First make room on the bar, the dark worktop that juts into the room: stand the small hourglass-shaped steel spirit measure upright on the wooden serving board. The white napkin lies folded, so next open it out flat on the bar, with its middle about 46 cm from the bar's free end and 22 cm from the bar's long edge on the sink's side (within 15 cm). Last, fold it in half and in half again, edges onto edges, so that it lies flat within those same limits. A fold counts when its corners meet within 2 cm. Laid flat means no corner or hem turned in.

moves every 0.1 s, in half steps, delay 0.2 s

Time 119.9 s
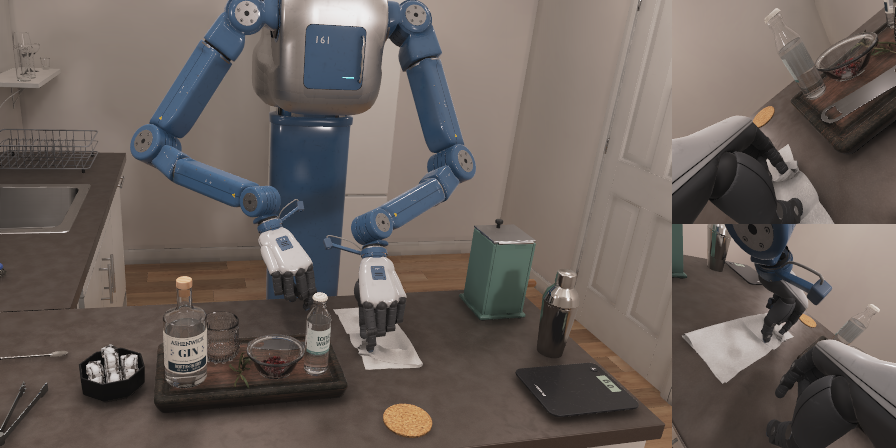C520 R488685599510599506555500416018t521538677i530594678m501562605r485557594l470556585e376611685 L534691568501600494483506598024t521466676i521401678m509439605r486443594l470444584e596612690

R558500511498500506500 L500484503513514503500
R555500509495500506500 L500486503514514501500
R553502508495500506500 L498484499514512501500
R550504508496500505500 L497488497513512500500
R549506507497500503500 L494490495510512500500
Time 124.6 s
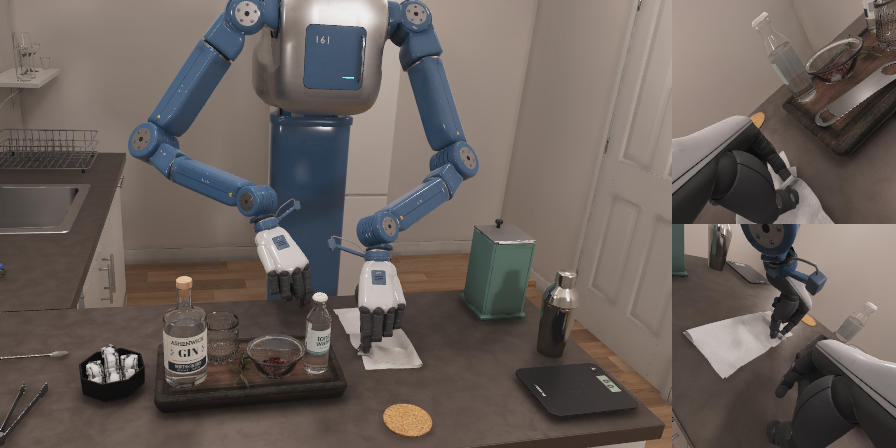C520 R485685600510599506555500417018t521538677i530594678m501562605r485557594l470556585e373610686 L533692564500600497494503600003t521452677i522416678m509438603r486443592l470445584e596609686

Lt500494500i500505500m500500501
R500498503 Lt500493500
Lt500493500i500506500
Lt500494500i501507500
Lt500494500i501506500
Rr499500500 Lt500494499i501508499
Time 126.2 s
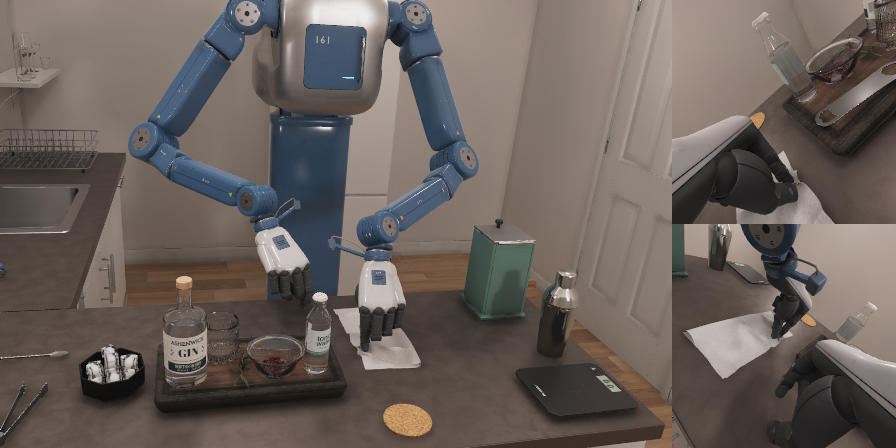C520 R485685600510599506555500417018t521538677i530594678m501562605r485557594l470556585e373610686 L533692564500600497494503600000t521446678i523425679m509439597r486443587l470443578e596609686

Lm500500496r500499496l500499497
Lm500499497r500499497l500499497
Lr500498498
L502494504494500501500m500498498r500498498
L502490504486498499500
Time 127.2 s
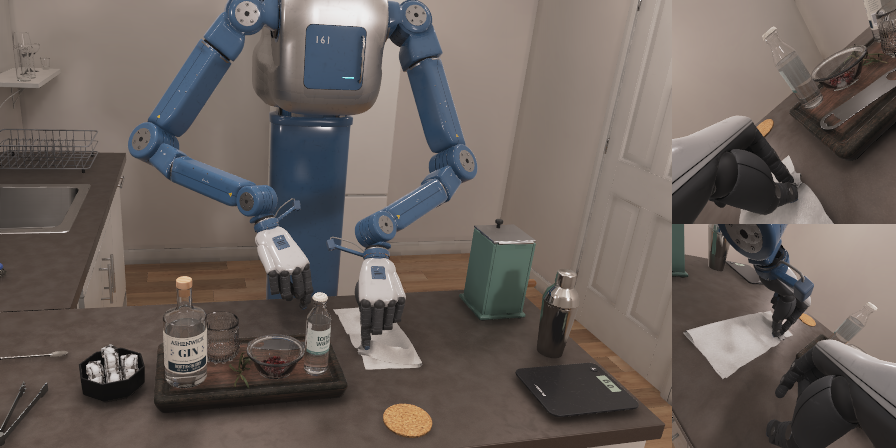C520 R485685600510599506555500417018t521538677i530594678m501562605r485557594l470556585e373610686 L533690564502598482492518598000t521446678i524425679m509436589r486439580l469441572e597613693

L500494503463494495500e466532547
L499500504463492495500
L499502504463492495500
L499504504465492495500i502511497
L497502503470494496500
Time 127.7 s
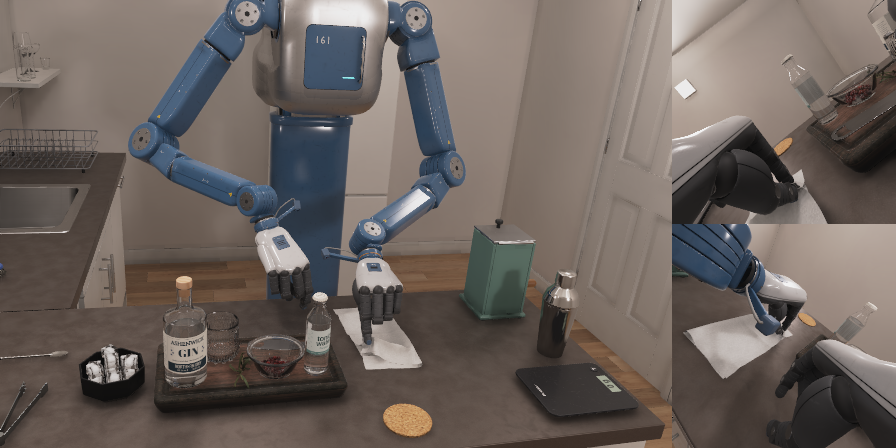C520 R485685600510599506555500417018t521538677i530594678m501562605r485557594l470556585e373610686 L534687563507587452488549587000t521446678i524426679m509436589r485439580l469441572e591621707

L498506506478496498500
L500510510488498498500
Rr499500500 L501512514
L503510513500500500500
L502508510507500501500
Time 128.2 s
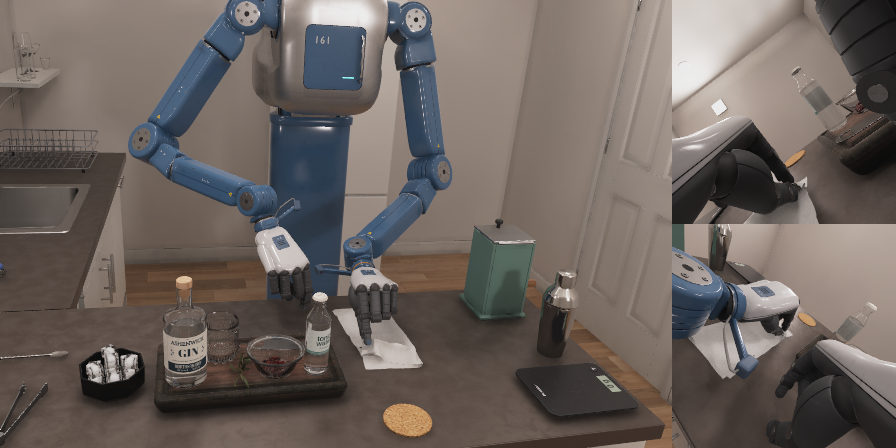C520 R485685600510599506555500417018t521538677i530594678m501562605r485557594l470556585e373610686 L533688563512575435487566574000t521446678i524425679m509436589r485439580l469441572e584624712

L502502504516500503500e504496493
L502498501525498505500
L503496500532500505500
L501498498536500506500i501512496
L503500500536500506500
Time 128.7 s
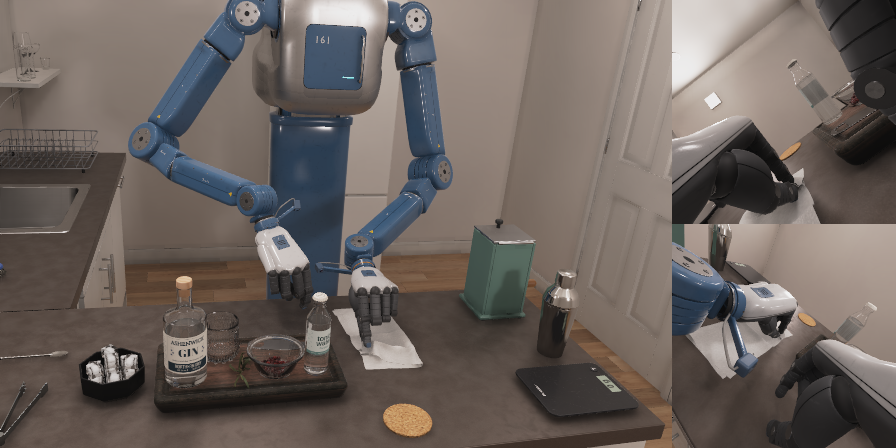C520 R485685600510599506555500417018t521538677i530594678m501562605r485557594l470556585e373610686 L534690565511581443485558580000t521445678i524425679m509436589r485439580l469441572e584624712

L500502500533502507500e517480454
L502502501529502506500
L500502503520500504500
hold
hold
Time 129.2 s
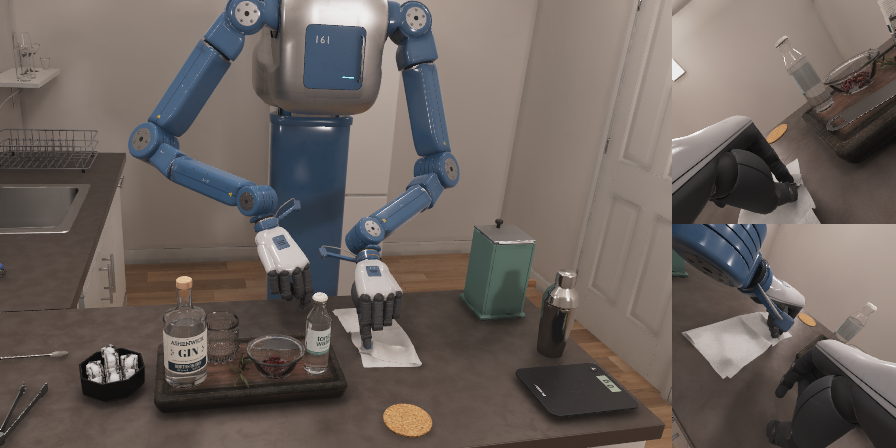C520 R485685600510599506555500417018t521538677i530594678m501562605r485557594l470556585e373610686 L533691565506595469483531593000t521445678i523425679m509436589r485439580l469441572e588620704

hold
L501498506491500498500
L501494506481500498500
L502490504473500496500
L502488501468498495500e486514530
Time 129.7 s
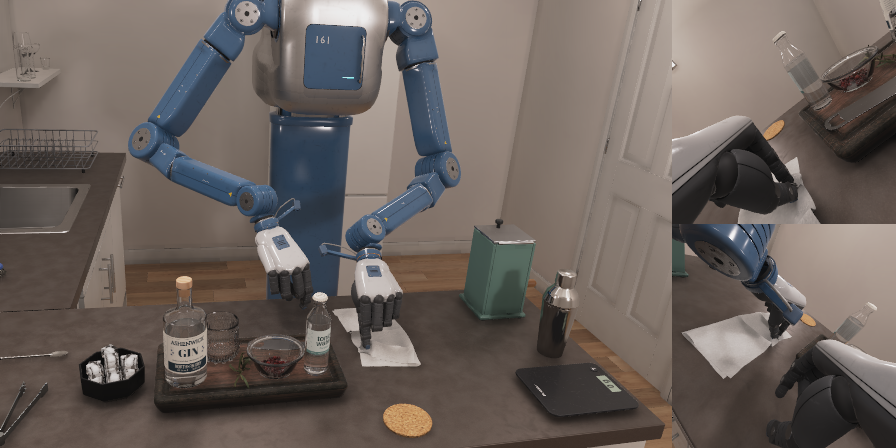C520 R485685600510599506555500417018t521538677i530594678m501562605r485557594l470556585e373610686 L533691566506596471483529594000t521446678i523425679m509436589r485439580l469441572e588620703

Rr501500500 L500492500465498495500
L500496500464500494500
L500498500464500494500
L498498499465500495500
L498496499470500496500
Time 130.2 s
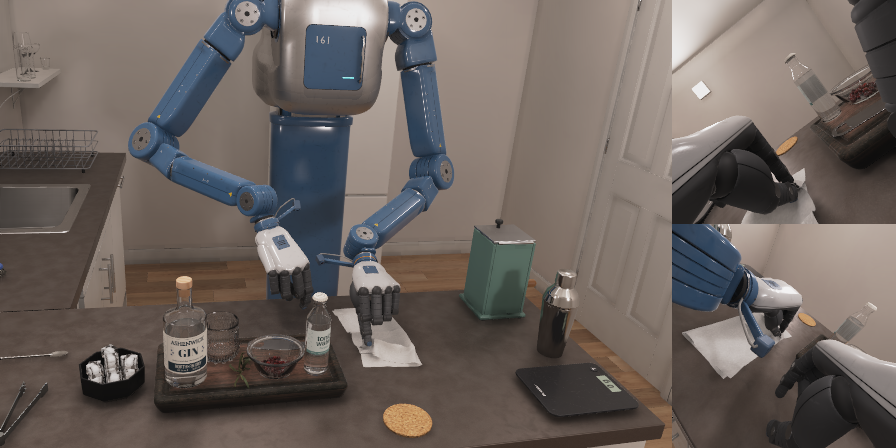C520 R485685600510599506555500417018t521538677i530594678m501562605r485557594l470556585e373610686 L534689564510584447485554583000t521446678i523425679m509436589r485439580l469441572e584624712

L500498500477502497500
L500498500486502499500
hold
hold
L500496503
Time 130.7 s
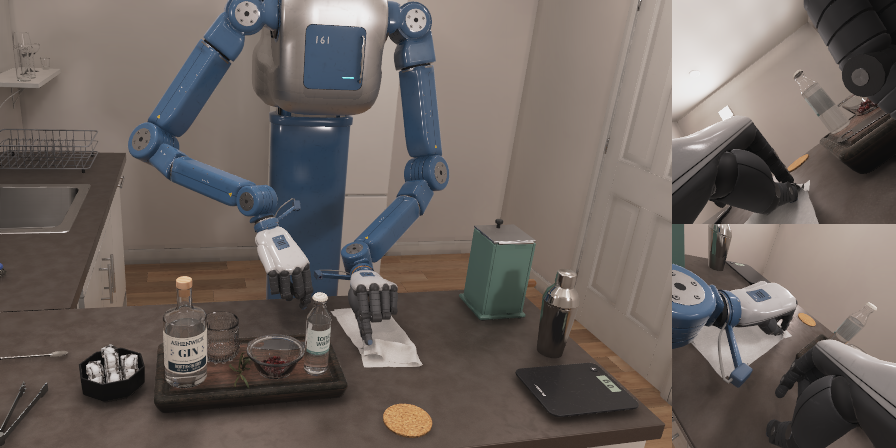C520 R485685600510599506555500417018t521538677i530594678m501562605r485557594l470556585e373610686 L534688562513570430488571569000t521446678i523425679m509436589r485439580l469441572e582625713

Rr499500500
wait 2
L502502504
L499506507500498500500
L499508507504498501500
L501502506510500500500
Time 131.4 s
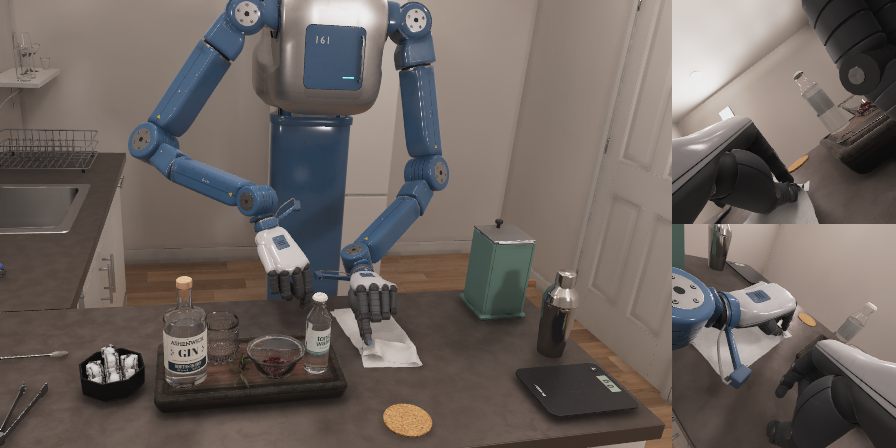C520 R485685600510599506555500417018t521538677i530594678m501562605r485557594l470556585e373610686 L533688563513570429488572569000t521446678i523425679m509436589r485439580l469441572e581625713

L503498503519500502500
L503496503525500505500
L502494501526500506500
L503494500529500506500
L503496500527500504500
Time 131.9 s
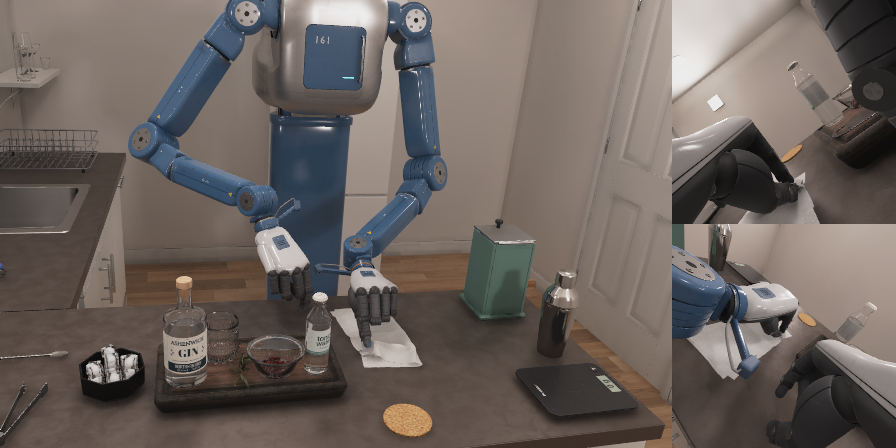C520 R485685600510599506555500417018t521538677i530594678m501562605r485557594l470556585e373610686 L533690564511580441485560578000t521446678i523425679m509436589r485439580l469441572e581626714

L502496501522500505500
L500496503513500503500
hold
hold
L502498504503500500500
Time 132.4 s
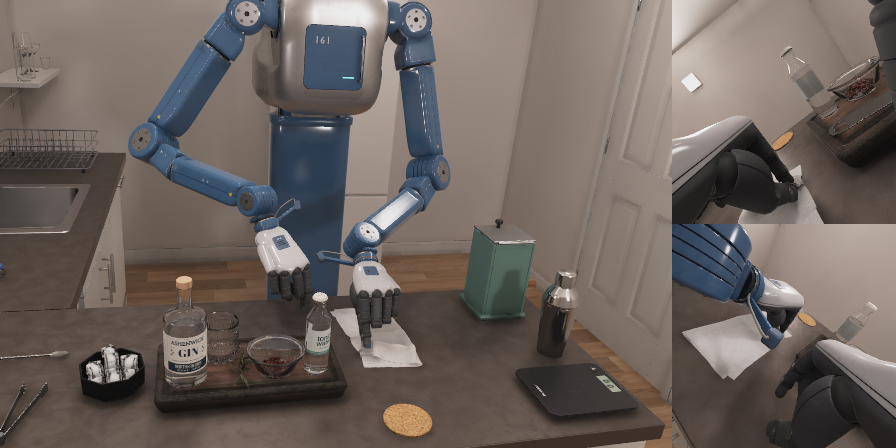C520 R485685600510599506555500417018t521538677i530594678m501562605r485557594l470556585e373610686 L533690564508590457483544588000t521446678i523425679m509436589r485439580l469441572e582624711

Rr501500500 L502500501509502502500
L503498500517502504500e518484466
L506498499527504504500
L506498499535506505500
L503500500536506506500
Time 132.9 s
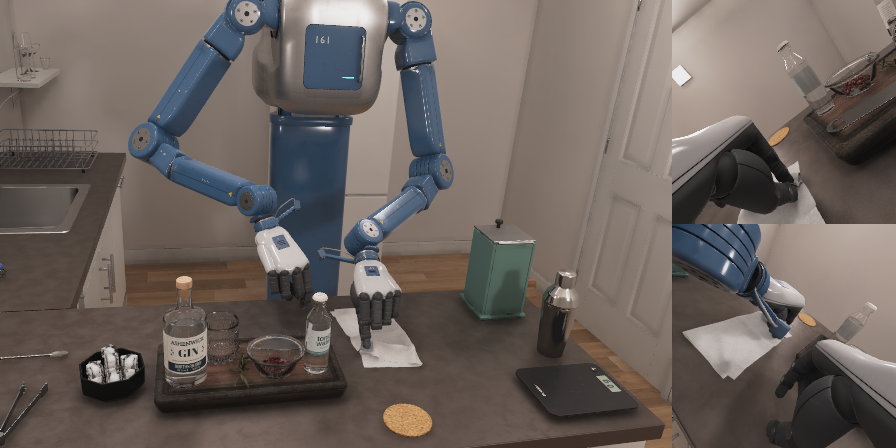C520 R485685600510599506555500417018t521538677i530594678m501562605r485557594l470556585e373610686 L533690564507593465484536592000t521446678i523425679m509436589r485439580l469441572e584623708

L503498500536506506500
L503498500537506505500
L503496500535506505500
L500494500530506504500
L503496500523506503500
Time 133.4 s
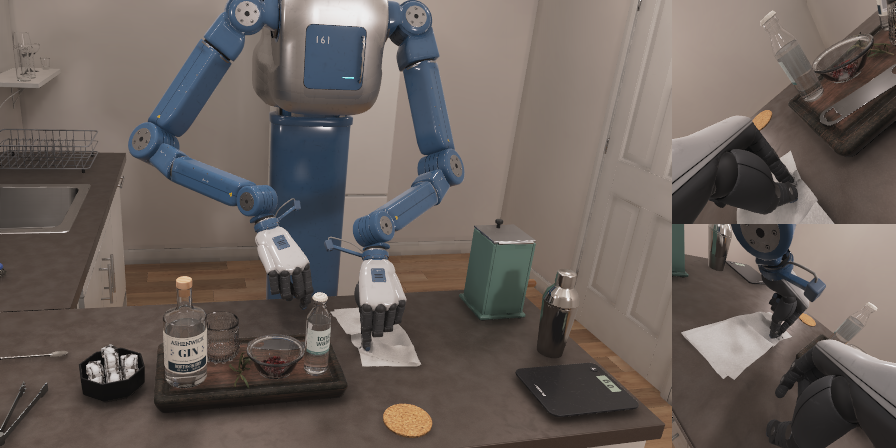C520 R485685600510599506555500417018t521538677i530594678m501562605r485557594l470556585e373610686 L533692565501600496488504599000t521446678i523425679m509436589r485439580l469441572e589616694

Rr499500500 L503496500513504503500
hold
hold
hold
hold
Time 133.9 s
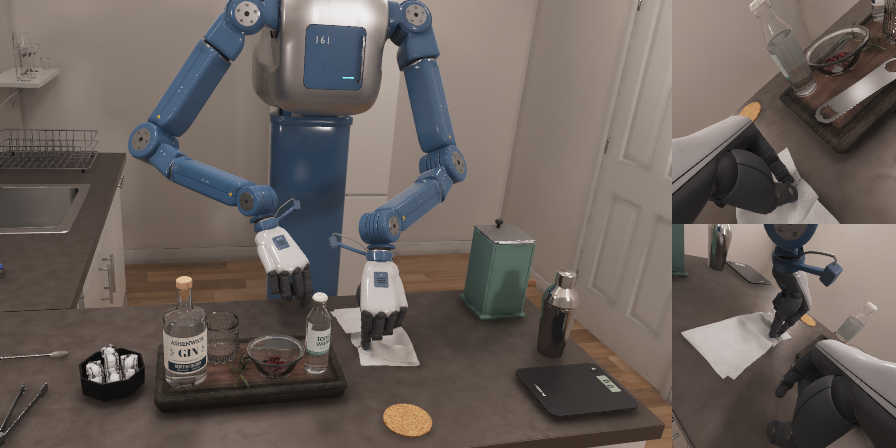C520 R485685600510599506555500417018t521538677i530594678m501562605r485557594l470556585e373610686 L533691566499599511491489599000t521446678i523425679m509436589r485439580l469441572e588612686

hold
L500500503
L500502503
hold
hold
L503498503
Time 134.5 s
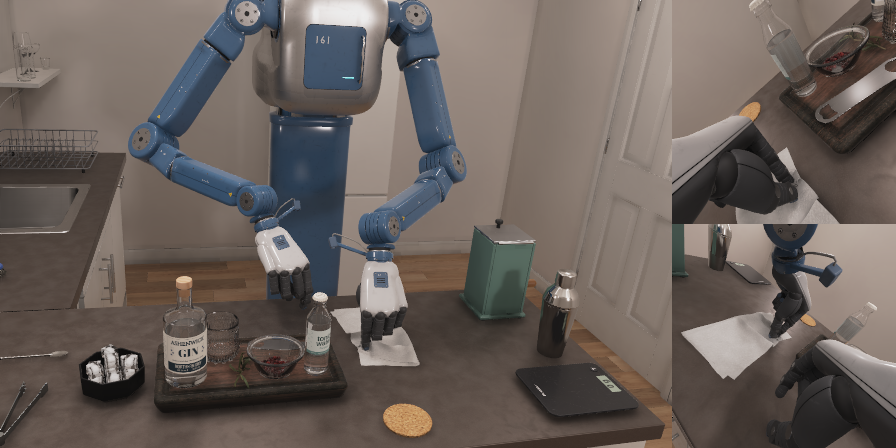C520 R485685600510599506555500417018t521538677i530594678m501562605r485557594l470556585e373610686 L533692566499599510491490599000t521446678i523425679m509436589r485439580l469441572e588612686

hold
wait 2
L500500503
hold
L500500503
L502502504
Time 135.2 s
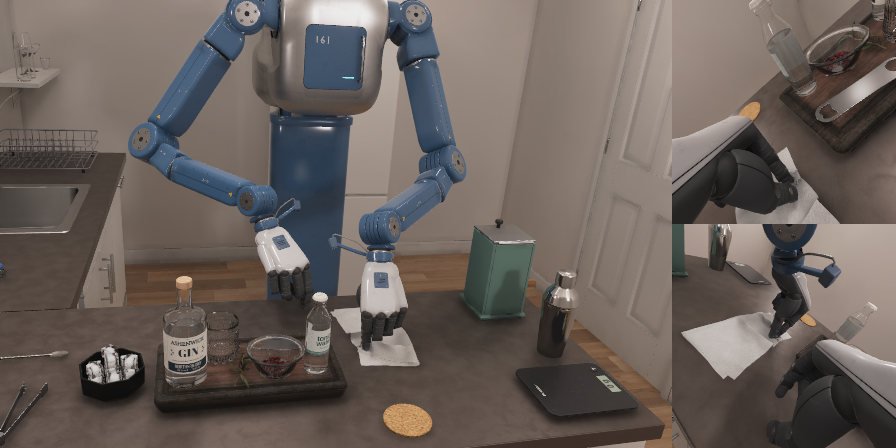C520 R485685600510599506555500417018t521538677i530594678m501562605r485557594l470556585e373610686 L533692566499599510491490599000t521446679i523425679m509436589r485439580l469441572e588612686

Rr501500500
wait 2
L502502501t501488496i501509497m500500501r500500501l500500501
Lt501499498i500497500m500501507r500502506l501502503
L502500501t500511498i498484500m500502512r500504512l501501506
Lt501515498i498479501m500499511r500502507l501502506
Lt500515499i497475500m500500509
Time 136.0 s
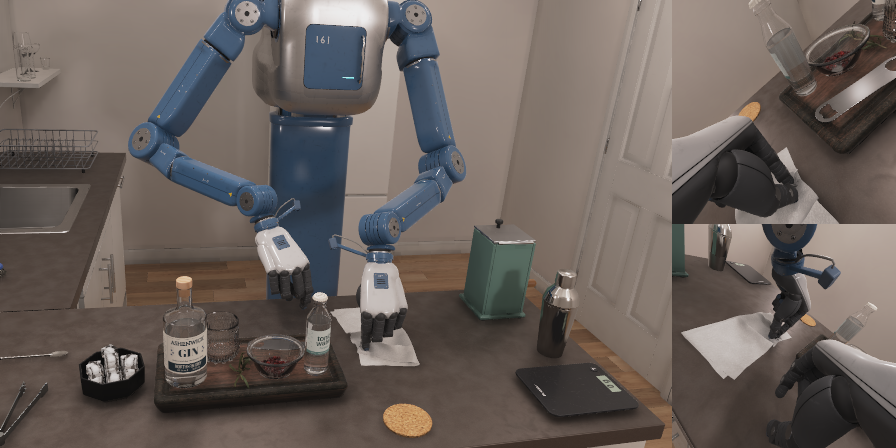C520 R485685600510599506555500417018t521538677i530594678m501562605r485557594l470556585e373610686 L533692566499599510491490599000t521448678i524427678m509437593r486440583l469442575e588612686

L502502504t500508500i498478499m500500503r500500503l500501502
Li498482498m500501502r500501504l500500502
Rr499500500 L503502503i499487499m500501501r500501504l500500502
Li499492500l501500502
Li499496501r500500501l501500502
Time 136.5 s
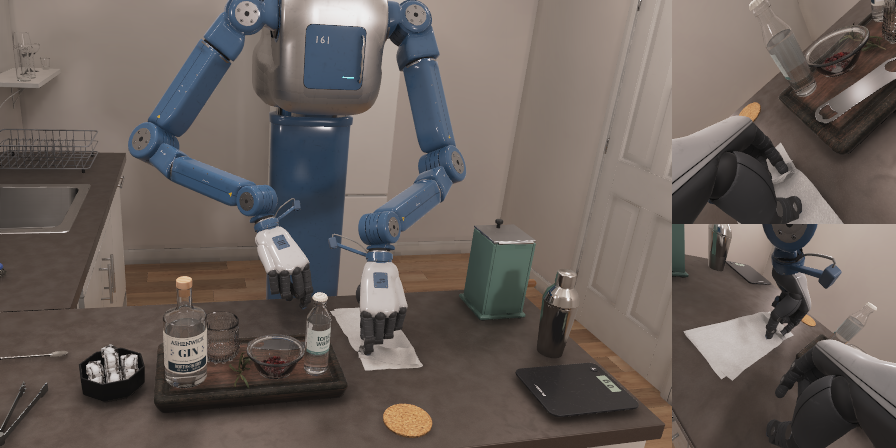C520 R485685600510599506555500417018t521538677i530594678m501562605r485557594l470556585e373610686 L533692566499599510491490599022t521463677i521401676m509438604r486443592l469444581e588612686

L502500501i499498502l501500502
Li499500502
Li500501502l500501502
L504502501i500502502
L503502500i500502501l501501501
Li500502501l501500500
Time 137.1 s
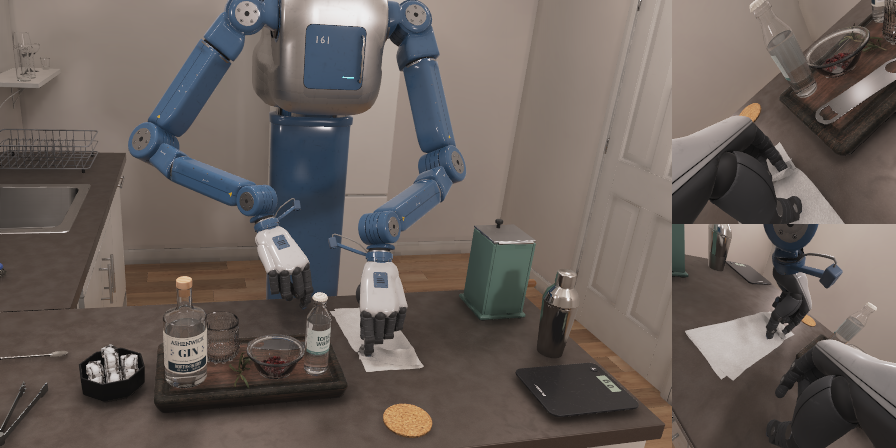C520 R485685600510599506555500417018t521538677i530594678m501562605r485557594l470556585e373610686 L533692565499600510491490599022t521463677i521399677m509438605r486443594l469444584e588612686

Li500502501
L503502503i500502500
hold
hold
Li499501500
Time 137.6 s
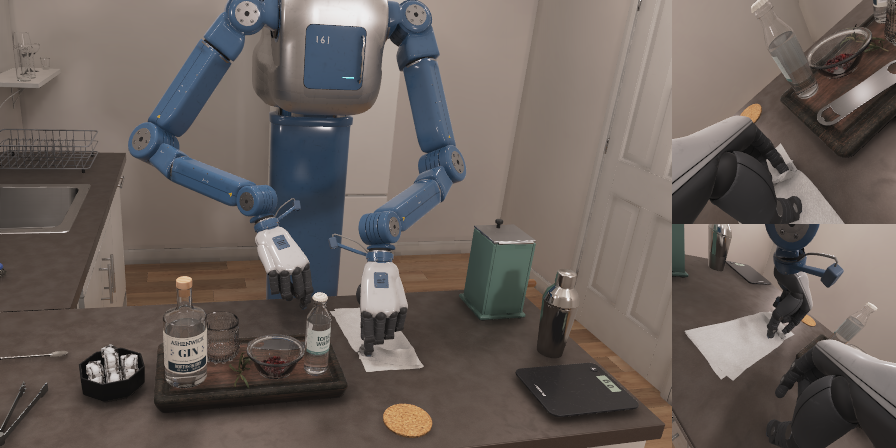C520 R485685600510599506555500417018t521538677i530594678m501562605r485557594l470556585e373610686 L533691564499600510491490599020t521463677i521404679m509438605r486443594l470444584e588612686

Li499502500
hold
R513498503497500500500 L502498504503500500500
R530498501494500501500 L502492504506500499500
R546498501493500502500r501500500 L502486501506502499500i500501499
R551498501492500501500 L502482501506502499500
R556498505492500501500 L500484500506502499500
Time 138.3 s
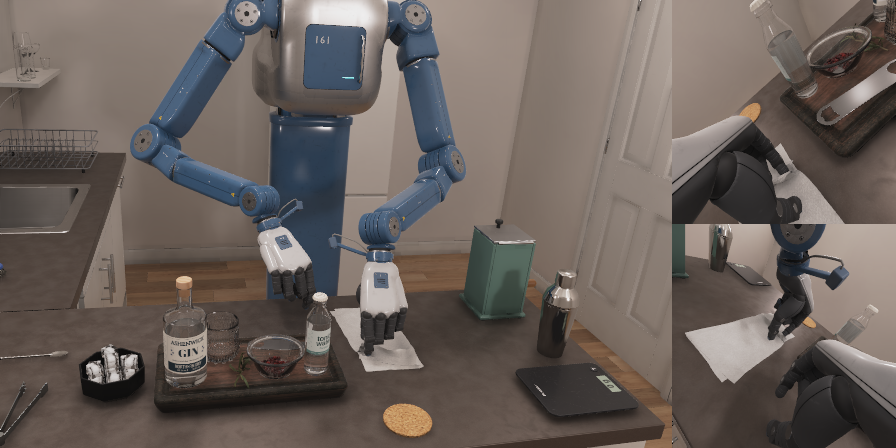C520 R488685600510599505555498417018t521538677i530594678m501562605r485557594l470556585e375612687 L533691565499599511491489599020t521463677i521405679m509438605r486443594l470444584e587611685

R560500508490502502500 L498486496506502499500i500499500
R564500511489502501500 L497490495
R565502512489500501500 L497492495504502501500
R564502511489500501500e557526506 L497494495504502501500
R560504508490500502500e556522505 L495494493
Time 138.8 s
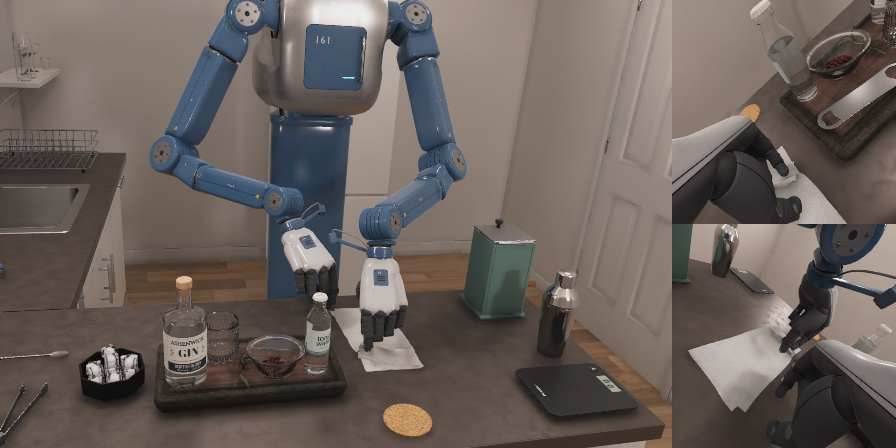C520 R503685600509600497555492417018t521538677i530594678m501562605r485557594l470556585e389619690 L533688564500599516493484598019t521463677i521406678m509438605r486443594l470444584e587609681

R555510506492502501500e555520506 L494498492503500500500
R547514505493502502500 L492498491503500500500
R533512504 L495498493503500500500
R516504503497500500500r499500500
L499498502
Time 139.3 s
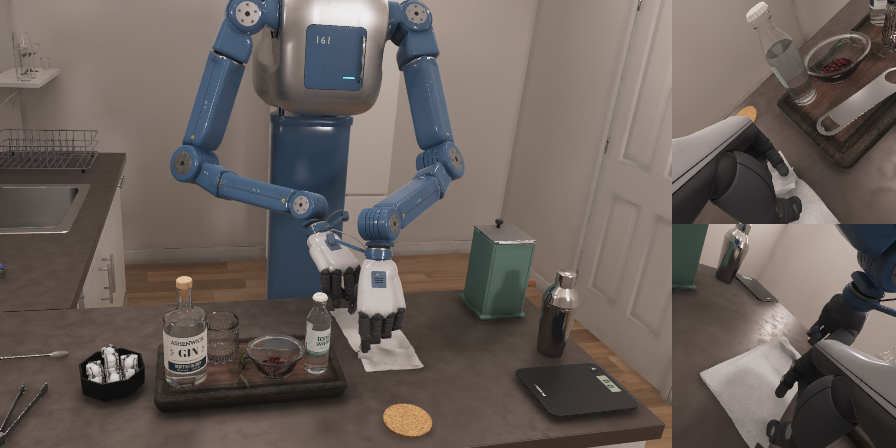C520 R518688601507599489554487417018t521538677i530594678m501562605r485557594l470556585e403625692 L531687561499598519494481598019t521463677i521405678m509438605r486443594l470444584e584607677

hold
hold
hold
hold
R499498502
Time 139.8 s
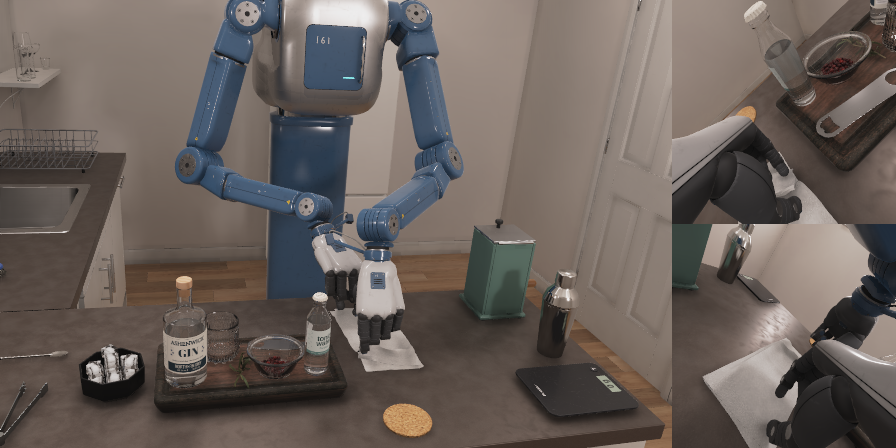C520 R520689601507599488554486417018t521538677i530594678m501562605r485557594l470556585e405626693 L531688561499598520494480598019t521463677i521405678m509438605r486443594l470444584e583607676

hold
R499498502
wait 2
R502502501 L501502506
R502508501 L501508506
R502510501 L501512506
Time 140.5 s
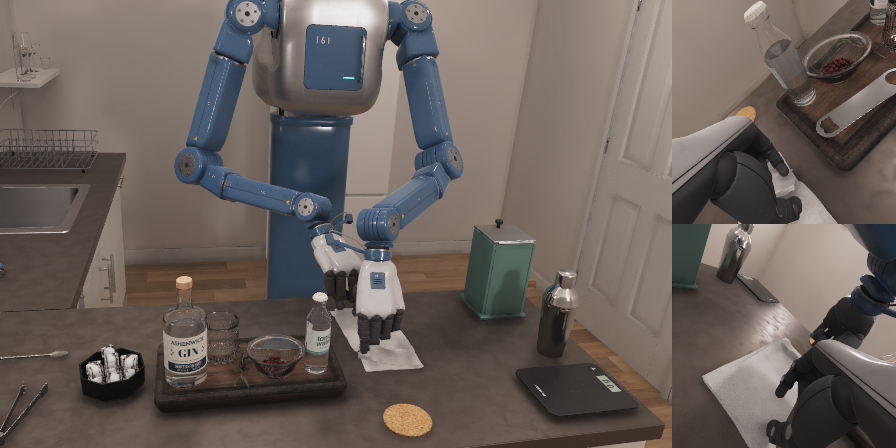C520 R519689601507599488554486417018t521538677i530594678m501562605r485557594l470556585e405626693 L531688561499598520494480598019t521463677i521405678m509438605r486443594l470444584e583607676

R500508503 L499510504
R500504503 L499504504
hold
L500498503
Ri498500500m501500500r501500500
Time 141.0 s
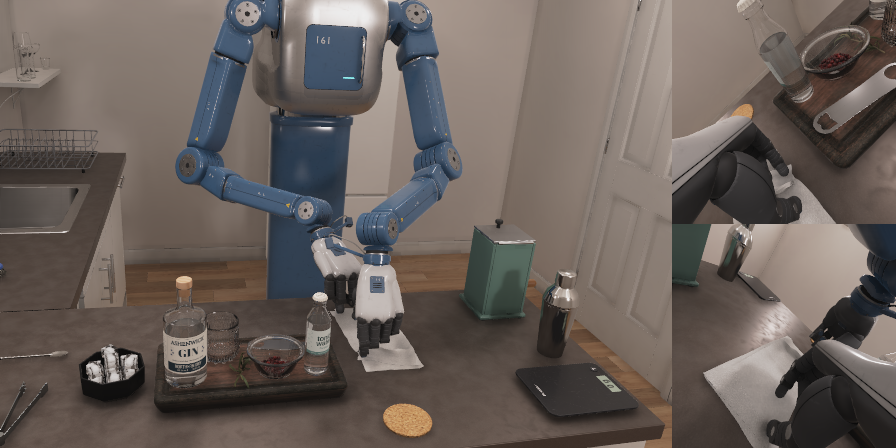C520 R519691601507599488554486417018t521538677i530594678m501562605r485557594l470556585e405626693 L531690561499598520494480598019t521463677i521405678m509438605r486443594l470444584e582608677

Ri496500500m502500500
Rm503500500
hold
L499496502
Rm500501501
Rm499501501
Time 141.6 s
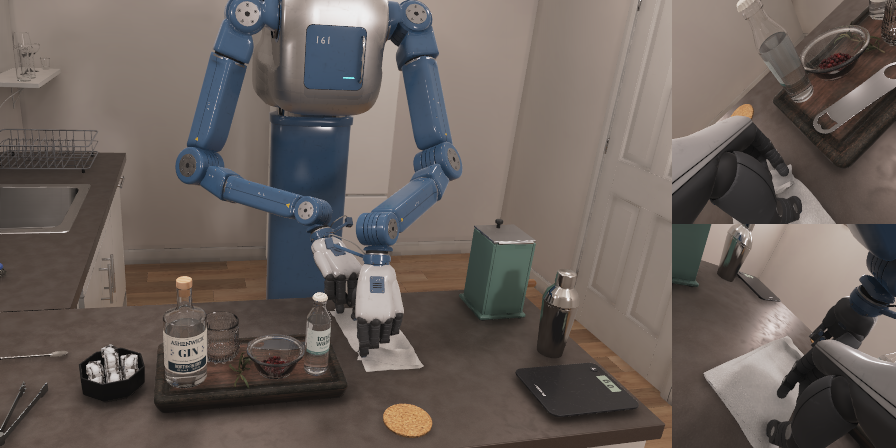C520 R519691601507599488554486417019t521538677i527596678m504561605r486557594l470556585e405626693 L531690561499598520494480598019t521463677i521405678m509438605r486443594l470444584e582608677

hold
Ri500498500
Rm499501501 L500498503
Ri500499500 L500500503
R500500503i500499500 L500502503
Ri500499500m499501501 L500502503
R500502503i499499500m500501501
Ri497499500m501501501 L502502504
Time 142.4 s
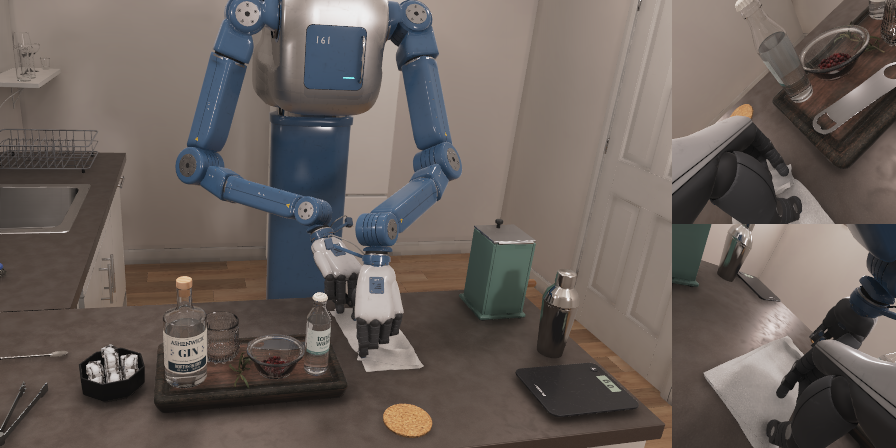C520 R519692601507599488554486417019t521538677i528595679m503561605r486557594l470556585e405626693 L530691561499598520494480598019t521463677i521405678m509438605r486443594l470444584e582608677

Rm502500501
Ri497498499m503501501
Ri497498499 Li500499501
Rt501500500
Ri498499500m501500500 Li500498501
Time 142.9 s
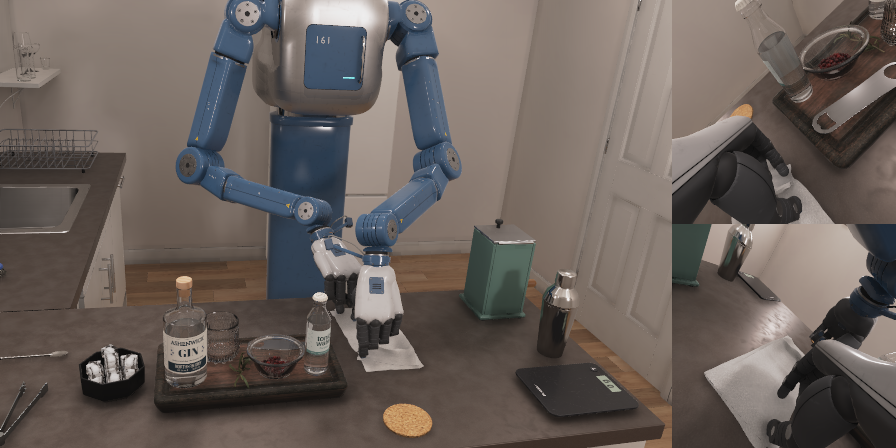C520 R519692601507599488554486417018t521539677i525595678m506561605r486557594l470556585e405626693 L530691561499598520494480598019t521463677i521406678m509438605r486443594l470444584e582608677

L502502501
R502500504m501500500 L504502495
R502500507i499499500 L505500488
R502500510 L507500485i499496501
R504500511i498499500m501500500 L507500482
R504500511 L508500481i499495501
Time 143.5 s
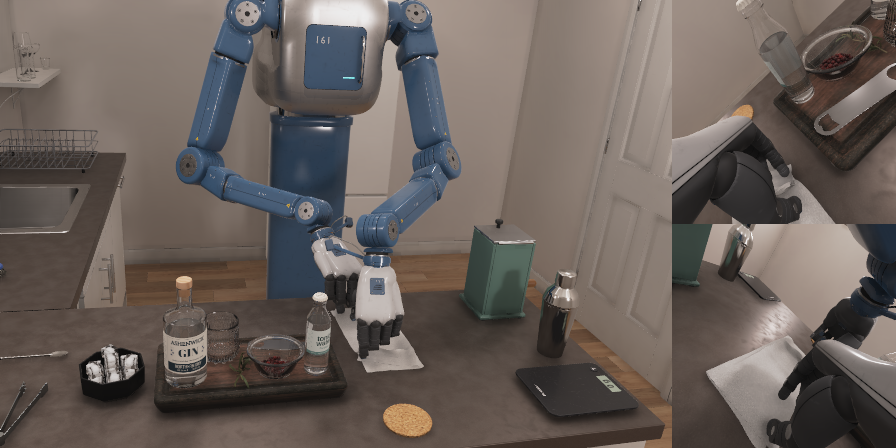C520 R520692602507599488554486417017t521540676i523595678m508561605r486557594l470556585e405626694 L531691560499598520494480598019t521463677i522407678m509438605r486443594l470444584e581607676

R504498511 L509500479i498494501
R502498510 L510500482i498494500
R504500508t500497501 L508500484
R504500508 L507500485i499493501
R501500508 L507498485i499493501
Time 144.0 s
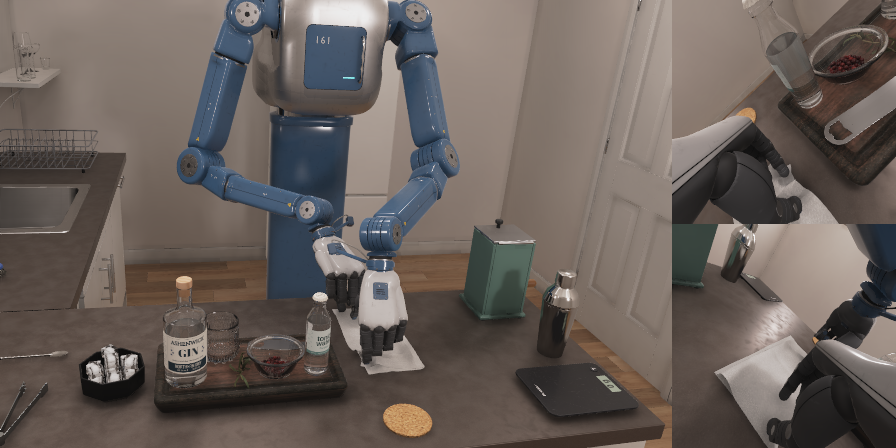C520 R520692604507599488554486417017t522540676i521595678m509561605r486557594l470556585e406626695 L532691554499598520494480598019t521463677i521407678m509438605r486443594l470444584e579604671

R501500508 L506500489
L505500494
Rt501497500
hold
hold
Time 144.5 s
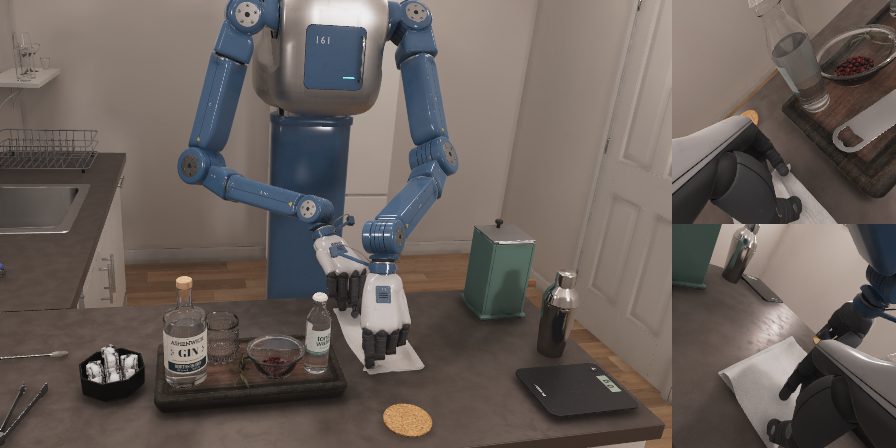C520 R521692605507599488554486417017t521540677i521594678m509561605r486557594l470556585e406627696 L533691551499598520494480598020t521463677i521405678m509438605r486443594l470444584e577602669

R500484503t501496501 L503484503t500501500i499493501
R500468500t501493501i500503500 L505468507499500502500t500502500i499492501
R499462489503502497500t500496500 L520462519496500505500i500498500
R498470475508504494500t499500500 L538470539491500508500t500501500i501503500
R495482462514506493500 L557482557487500513500i501505500
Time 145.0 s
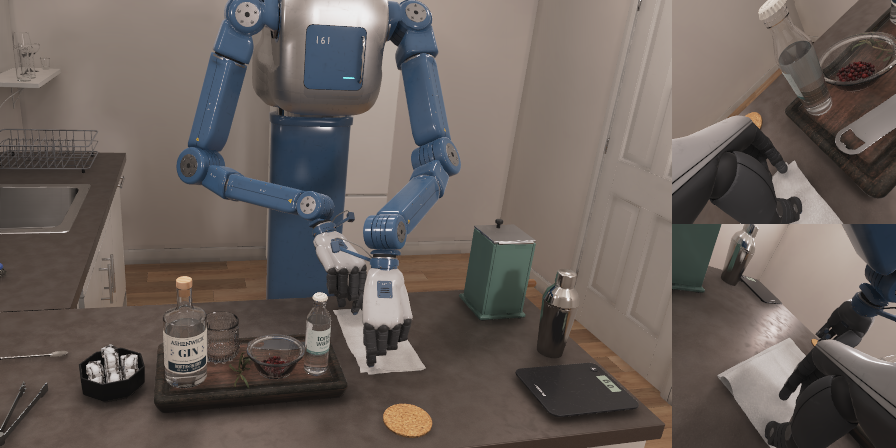C520 R521688605508599489554486417023t522535677i521596678m509561605r486557594l470556585e405627696 L534687551499598519494481598024t521464677i521398679m509438605r486443594l470444584e579603670

R495488452515508491500 L568490569484500516500
R499494445515510491500 L570496576483500517500i500502499
R506498440515510491500 L560502578486500517500e581518600
R515504437511508493500 L544508578489500514500
R522506435507508495500 L531514575490500510500
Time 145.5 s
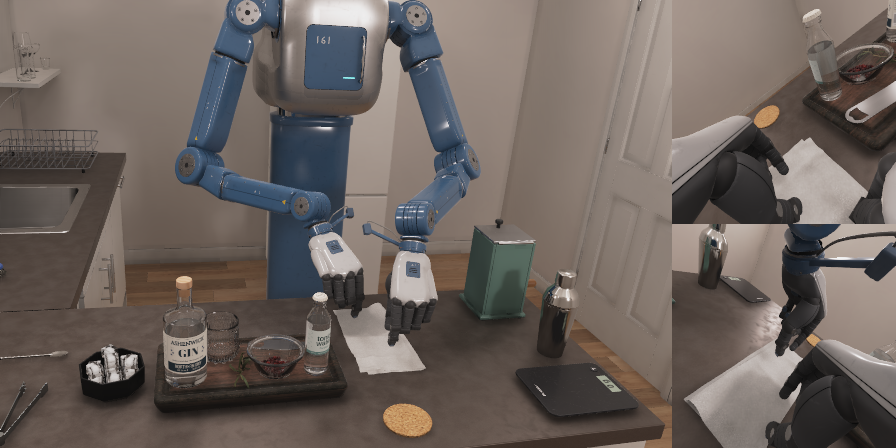C520 R520685593514599500547493412022t521536677i522597678m509561605r486557594l470556585e406625687 L549683566488599505495495600022t521464677i522403678m509438605r486443594l470444584e600611692

R526508441505506497500 L518516569492500506500
R522506451504506498500 L510514557496500505500
R513502472 L505508535
hold
R497500503
